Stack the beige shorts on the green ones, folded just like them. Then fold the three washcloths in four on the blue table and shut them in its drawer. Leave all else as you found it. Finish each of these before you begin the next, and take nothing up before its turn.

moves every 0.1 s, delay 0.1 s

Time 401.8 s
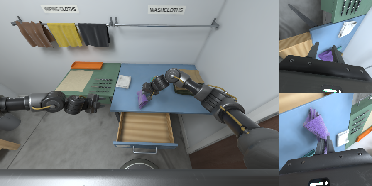C551 R507649368456584532412453504009e589597314 L439648348535574558519434573043e358570288 E500550

hold
hold
hold
hold
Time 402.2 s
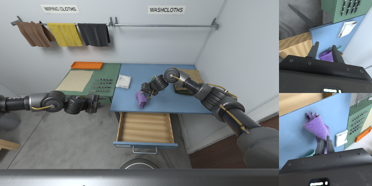C551 R505648367457584533412453504009e588596314 L439648348535574558519434573043e358570288 E500550

hold
hold
hold
hold
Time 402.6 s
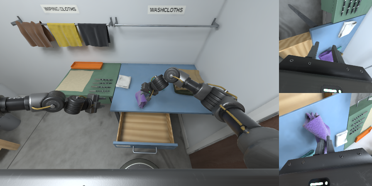C551 R505648367457584533412453504009e588596314 L438648348535574558519434573043e358570288 E500550

hold
hold
hold
hold
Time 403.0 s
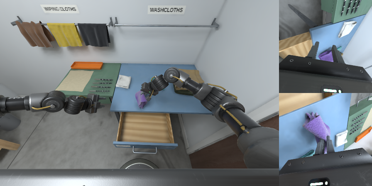C551 R505648367457584533412453504009e588596314 L438648348535574558519434573043e358570288 E500550

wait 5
R497498493500500501500
R493497486500500502500
R488497476500499502500
R486497470500499502500
R484497466499499503500
